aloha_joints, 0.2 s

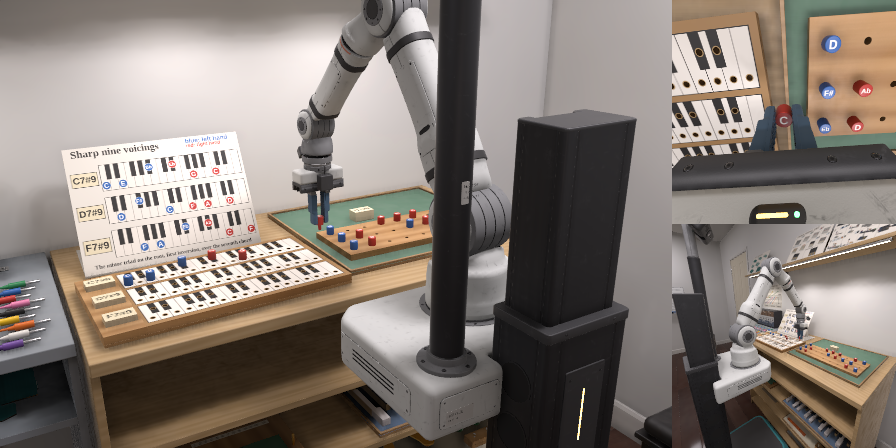R joints -5 27 111 0 43 4, 546 42 96, -1 0 -100, 2 -100 0, 17. Torso joints 495. Base. Camera -757 701 586, 83 -45 -33, -48 -88 -2
[-0.086, 0.463, 1.936, 0.000, 0.756, 0.069, 0.16, 0.495, 0.000, 0.000, 0.000]

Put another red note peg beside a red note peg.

[-0.183, 0.497, 1.877, 0.002, 0.779, 0.157, 0.00, 0.495, 0.000, 0.000, -0.001]
